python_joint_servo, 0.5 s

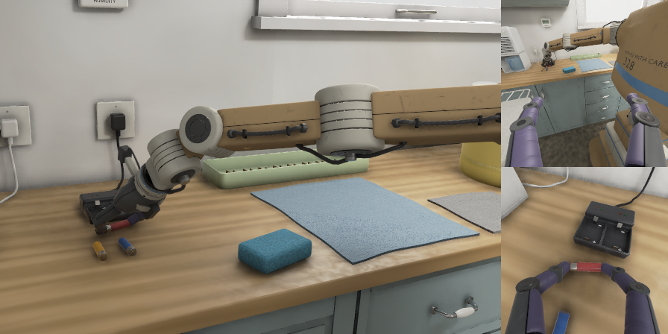R joints 88 26 116 25 26 26 -3, 522 -760 14, 22 -68 -70, -95 -30 0, 46, tips 0 -30 146, 0 32 146. L joints 57 49 -31 116 -62 41 156, 313 101 218, -22 -95 -23, -97 23 -1, 126, tips 0 75 146, 0 -74 147. Torso joints 455. Camera 739 160 411, -44 -85 -29, -89 45 4
right.servo_j([1.537, 0.457, 2.020, 0.439, 0.457, 0.456, -0.051])
right.gripper.move(0.046)
right.move_thumb(0.000, -0.030, 0.146)
right.move_index(0.000, 0.032, 0.146)
left.servo_j([0.990, 0.855, -0.544, 2.017, -1.088, 0.717, 2.719])
left.gripper.move(0.126)
left.move_thumb(0.000, 0.075, 0.146)
left.move_index(0.000, -0.074, 0.147)
torso.move(0.455)

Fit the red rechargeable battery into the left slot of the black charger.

right.servo_j([1.622, 0.311, 1.883, 0.757, 0.540, 0.279, -0.066])
right.gripper.move(0.030)
right.move_thumb(0.000, -0.020, 0.144)
right.move_index(0.000, 0.018, 0.143)
left.servo_j([0.990, 0.855, -0.543, 2.018, -1.087, 0.717, 2.719])
